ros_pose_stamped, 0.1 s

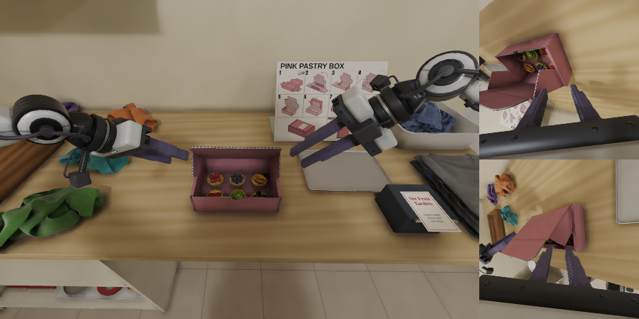R 493 -140 196, 15 64 -76, -24 -72 -65, 30. L 533 173 155, 47 -50 -73, 25 86 -44, 53. Base. Camera 152 1 506, 73 0 -69, 1 -100 0
right_pose: {position: {x: 0.4928, y: -0.1402, z: 0.1962}, orientation: {x: -0.927, y: 0.141, z: -0.027, w: 0.347}}
right_gripper: {position: 0.0297}
left_pose: {position: {x: 0.5331, y: 0.1734, z: 0.1552}, orientation: {x: 0.061, y: 0.927, z: -0.253, w: 0.269}}
left_gripper: {position: 0.0527}
base: {forward: 0.0000, left: 0.0000, turn_left: 0.000}

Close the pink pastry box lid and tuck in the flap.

right_pose: {position: {x: 0.4928, y: -0.1388, z: 0.1988}, orientation: {x: -0.891, y: 0.164, z: 0.044, w: 0.421}}
right_gripper: {position: 0.0347}
left_pose: {position: {x: 0.5569, y: 0.1754, z: 0.1402}, orientation: {x: 0.089, y: 0.902, z: -0.335, w: 0.256}}
left_gripper: {position: 0.0767}
